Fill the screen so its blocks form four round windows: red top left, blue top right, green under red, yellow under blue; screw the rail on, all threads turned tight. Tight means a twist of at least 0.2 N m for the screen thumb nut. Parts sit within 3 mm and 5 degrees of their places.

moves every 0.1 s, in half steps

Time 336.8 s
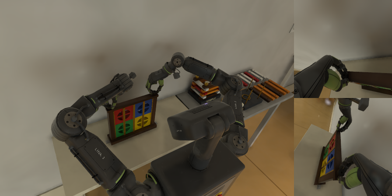C541 R521670467501600500400501504017t514531624i524564625m506562625r490540558l479540553e614638446 L463668434500600500582500443018t515471624i524438626m506439626r490460559l479459553e445616353

R498498496498594502500i499491497 L500498496502594500500l500499498
R498498496498592502500 L498498498500592498500t501485496i498509497m500507497
R498498496500592500500t504517495r499501499l500501499 L498498498500592498500t501483495i499511497m500508496r499499499e460546461
R498498496500594500500e458444482 L500498498502592500500l500500499
R498498498500594500500 L500496498502592500500t500483495r500498499
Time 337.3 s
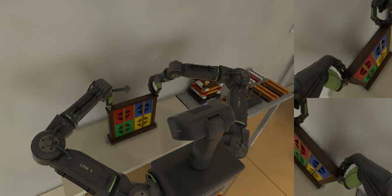C541 R521670466500600500440500580016t513531624i524563625m506562625r490542556l478542551e613624441 L463668434499600500508500400017t516470624i524438626m506439625r490459557l478458551e432628340

R498498498498594500500 L498496498500592498500
R496498498498596500500e416456483 L498498498500594500500
R498498500500598500500 L498498498500596500500
R498498500500602498500t506517495m500495499r500501499e399468473 L498498498500600500500
R498498500498606498500 L498498498500604500500
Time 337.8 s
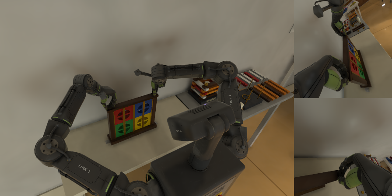C541 R521670466499600500526500597017t513530624i524562625m506561624r490542556l478542551e591613436 L463668434500600500426500432017t516469624i525437626m506438625r490457556l478458551e431641349

R498498500500608500500e398498479 L500498498500608500500
R498498502500604500500 L500498498498606500500
R498498500498572498500 L500498498498572500500
R500498500498530498500t508518495m500495498 L502498498
R500498500500506500500 Lt499485495i497512496
